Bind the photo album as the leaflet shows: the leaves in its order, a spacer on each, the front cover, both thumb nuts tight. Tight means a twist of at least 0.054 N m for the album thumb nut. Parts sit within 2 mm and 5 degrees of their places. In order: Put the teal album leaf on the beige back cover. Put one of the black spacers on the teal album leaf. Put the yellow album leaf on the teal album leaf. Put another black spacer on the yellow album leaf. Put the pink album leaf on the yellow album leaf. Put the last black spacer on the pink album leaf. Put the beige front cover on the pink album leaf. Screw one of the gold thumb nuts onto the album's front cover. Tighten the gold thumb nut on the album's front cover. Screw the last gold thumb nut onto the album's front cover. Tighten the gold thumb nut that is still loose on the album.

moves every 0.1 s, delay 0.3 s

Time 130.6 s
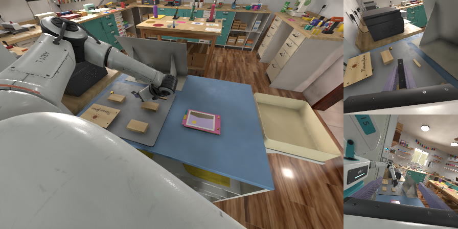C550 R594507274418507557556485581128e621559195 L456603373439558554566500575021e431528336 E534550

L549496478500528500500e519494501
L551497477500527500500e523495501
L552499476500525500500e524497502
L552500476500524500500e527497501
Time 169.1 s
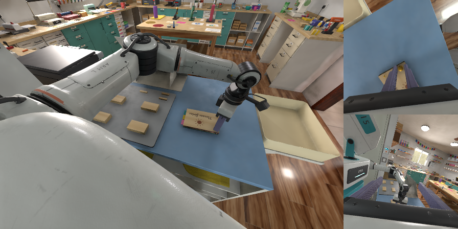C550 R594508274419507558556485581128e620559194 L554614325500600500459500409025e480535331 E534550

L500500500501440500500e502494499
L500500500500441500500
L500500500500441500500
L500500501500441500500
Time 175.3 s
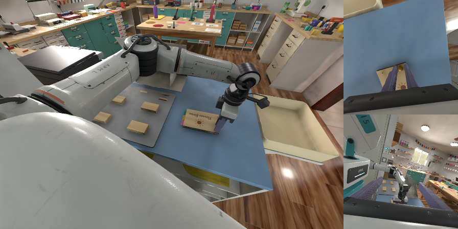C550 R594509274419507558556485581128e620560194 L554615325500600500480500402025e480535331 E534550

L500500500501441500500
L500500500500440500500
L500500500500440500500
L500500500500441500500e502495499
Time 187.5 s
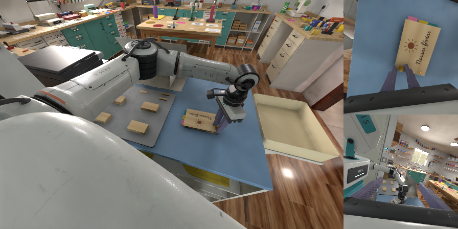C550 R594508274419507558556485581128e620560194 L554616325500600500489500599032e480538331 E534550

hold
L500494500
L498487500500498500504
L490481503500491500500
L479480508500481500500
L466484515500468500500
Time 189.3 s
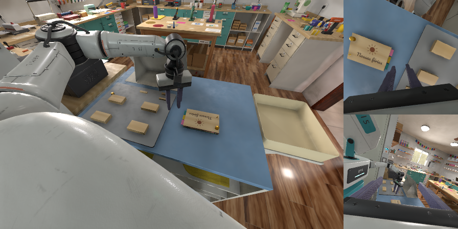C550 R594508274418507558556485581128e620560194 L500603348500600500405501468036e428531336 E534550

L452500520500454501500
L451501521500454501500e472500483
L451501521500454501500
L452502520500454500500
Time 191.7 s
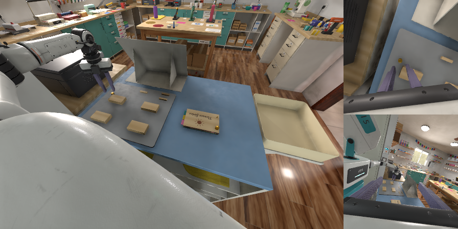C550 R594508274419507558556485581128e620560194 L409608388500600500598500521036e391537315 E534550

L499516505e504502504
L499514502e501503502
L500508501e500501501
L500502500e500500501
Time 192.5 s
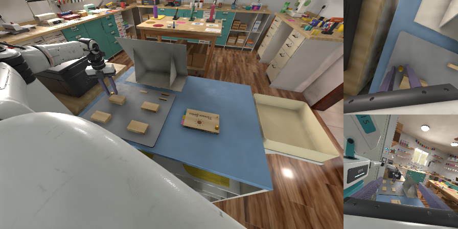C550 R594508274419507558556485581128e620560194 L408618392500600500598500521036e395537319 E534550

hold
hold
hold
hold
hold
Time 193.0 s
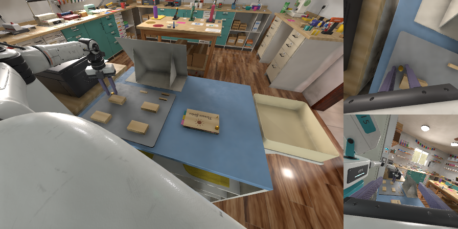C550 R594508274418507558556485581128e620560194 L408618392500600500598500521017e395537319 E534550

L500500500500500500492
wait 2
L500492500
L501484500
L507479498500499500500
L516479495500497500500
L531484490500493500500
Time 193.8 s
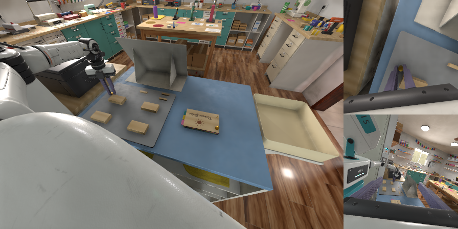C550 R594508274418507558556485581128e620560194 L408615392500600500598500521017e395537319 E534550

L545491485499490500500
L552495483499489500500
L553495483499489499500
L552495483500489499500e510495508
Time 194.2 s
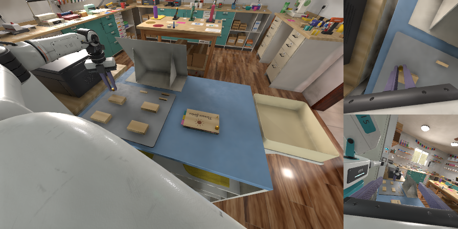C550 R594508274418507558556485581128e620560194 L416608390500600501596500526017e394536318 E534550

L553495483500489499500
L553496483499489500500
L553497483499489500500
L553497483500489499500
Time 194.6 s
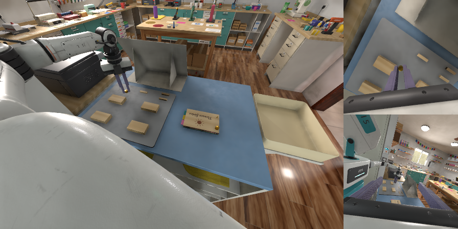C550 R594509274418507557556485581128e620560194 L439606382499600501591500542017e396535320 E534550

L552497483500489499500e524495515
L553498483500489499500e528493516
L553499483500488500500e531495516
L552500483500488500500e533497515
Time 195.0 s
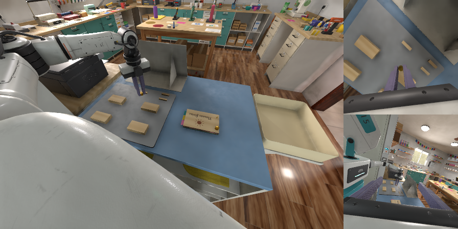C550 R594509274418507558556485581128e620560193 L462605374499600500583500556017e404534326 E534550

L553500483500489499500e536497514
L553501483500489499500e540497513
L553501483500489499500e542498511
L552502483500489499500e542498508
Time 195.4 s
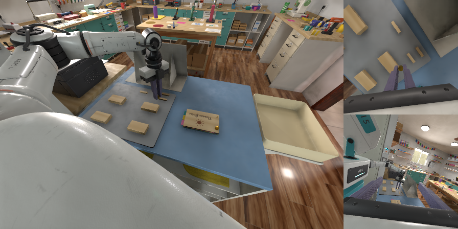C550 R594509274418507558556485581128e620560194 L485604367499600501571500570017e418531333 E534550

L552503483500489499500
L552503484500489500500
L553504484500489500500
L553505483500489499500
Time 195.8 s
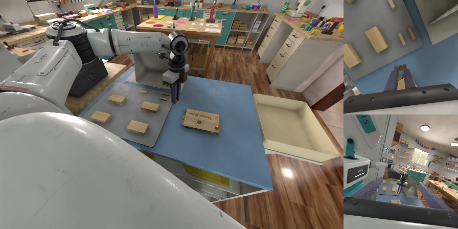C550 R594508274419507558556485581128e620559194 L508604359500600500559500581017e437530337 E534550

L553505483500489499500
L552505484501489499500
L552506484501489499500
L548506485501490499500
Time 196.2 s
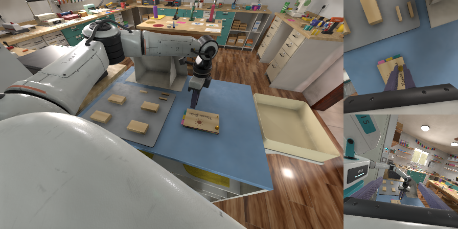C550 R594508274418507558556485581128e620559194 L531606351499600500544501590017e458531337 E534550

L543505486500491499500
L532503490500494499500
L520503494501496500500
L509502498
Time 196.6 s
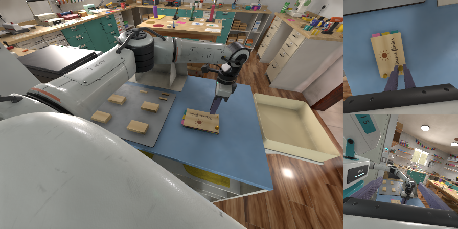C550 R594508274419507558556485581128e620559194 L553608344499600500529500596017e480533331 E534550

hold
L500500500500500499500
hold
hold
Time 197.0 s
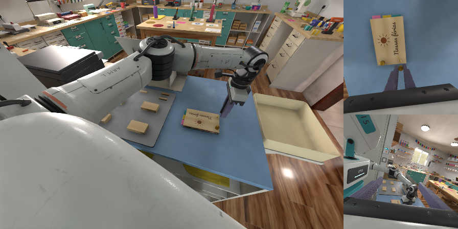C550 R594508274419507558556485581128e620559194 L563610341499600500522500598017e491535325 E534550

L496502502
L491504503
L489505503
L490505503
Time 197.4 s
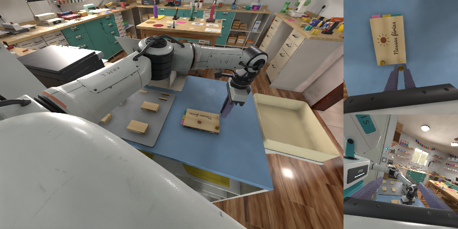C550 R594508274419507558556485581128e620559194 L563610341500600500522500598017e489535325 E534550

L494505502
L498505500
L500505500
L500504500
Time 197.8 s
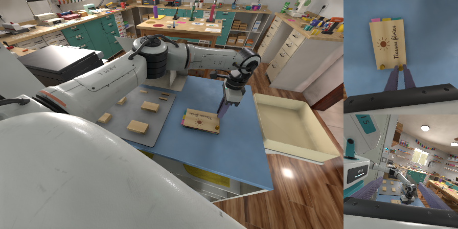C550 R594508274419507558556485581128e620559194 L559612342500600500522500598017e486535328 E534550

L500504500
L500504500
hold
hold
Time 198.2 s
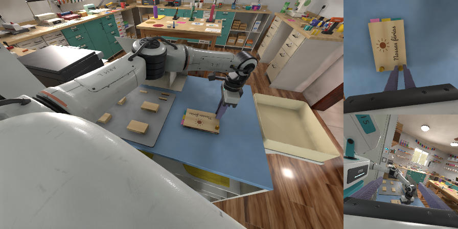C550 R594508274418507558556485581128e620559194 L559614342500600500522500598017e486536328 E534550

hold
L500503500500524500500
L499503500500549500500
L499503500500558500500
L499503500500558500500
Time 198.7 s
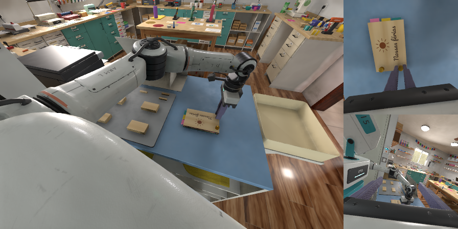C550 R594508274419507558556485581128e620559194 L559614342500600500526500597017e486537328 E534550

L499503500500558500500
L499503500500559500500
L499503501500559501500
L499503501500558501500
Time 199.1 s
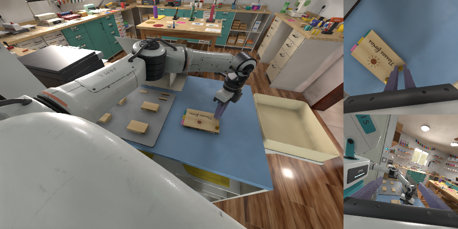C550 R594508274419507558556485581128e620559194 L559614342500600500585500553017e485537328 E534550

L499503501500558500500
L499503501500559500500
L499503501500559500500
L499503501500559500500
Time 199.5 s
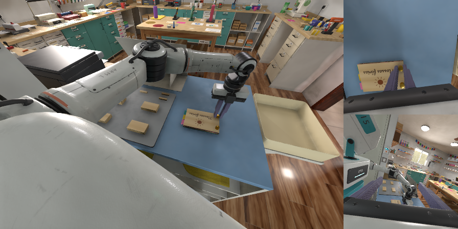C550 R594508274419507558556485581128e620559194 L559614342500600500595500469017e486538328 E534550

L499503502500559500500
L499503502500558500500
L500503502501558500500
L500503501501559500500
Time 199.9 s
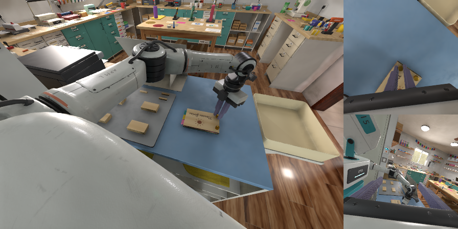C550 R594508274419507558556485581128e620559194 L559614342500600500536500407017e485539328 E534550

L500503501500559500500
L500503501500558500500
L500503501500558500500
L500503501500559500500
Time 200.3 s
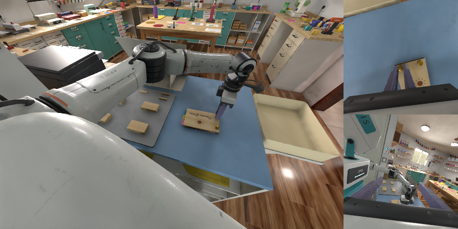C550 R594508274419507558556484581128e620559194 L559614342500600500451500413017e485539328 E534550

L500503501501559500500
L500503501501559500500
L500503500500558500500
L500503500500558500500
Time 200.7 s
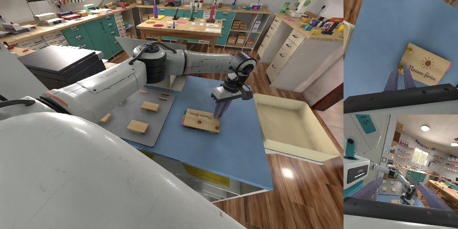C550 R594508274419507558556484581128e620559194 L559614342500600500402500482017e485540328 E534550

L500503500500559500500
L500503500500555501500
L500503500500534500500
L500503500500512500500
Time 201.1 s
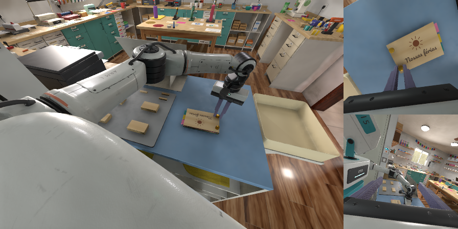C550 R594508274419507558556485581128e620559194 L559614342500600500423500564017e485540328 E534550

hold
hold
L500500500
hold
